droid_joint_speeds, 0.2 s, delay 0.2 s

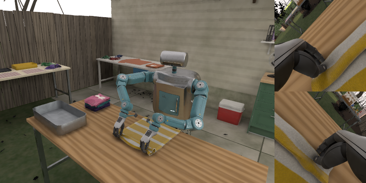R joints 103 24 -118 85 54 -49 82, 625 -117 823, 0 0 -100, 100 4 0, 3, tips 17 40 122, 21 58 125, 4 59 125. L joints 55 16 -42 86 18 -80 38, 624 123 824, 0 0 -100, -100 3 0, 2, tips 16 -41 122, 21 -58 124, 4 -58 124. Torso joints 244. Base. Camera 1403 690 1576, -72 -60 -34, -64 76 2

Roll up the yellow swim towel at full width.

[-0.02, -0.01, 0.02, -0.08, -0.14, 0.04, 0.04, 1.00, 0.000, 0.000, 0.000, 0.000, -0.005, 0.001, 0.000, 0.000, 0.000, 0.04, -0.03, 0.00, -0.08, -0.08, 0.13, -0.01, 1.00, 0.000, 0.000, 0.000, 0.000, 0.000, 0.000, 0.000, 0.000, 0.000, 0.000, 0.000, 0.000, 0.00]
